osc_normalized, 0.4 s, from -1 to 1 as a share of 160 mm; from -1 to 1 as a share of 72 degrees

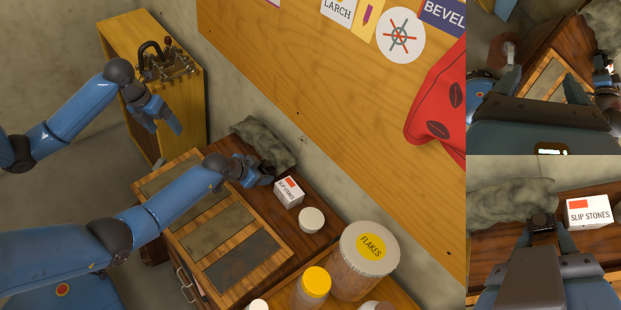R 769 -83 43, 73 0 -69, 1 -100 0, 51. L 582 152 133, 33 -22 -92, 51 -78 37, 84. Camera 324 -535 946, 36 49 -79, 82 -57 2

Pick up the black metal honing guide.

[-0.237, -0.111, 0.207, -0.075, 0.035, 0.070, 0.11, -0.047, -0.344, 0.104, -0.335, 0.129, 0.479, 0.31]
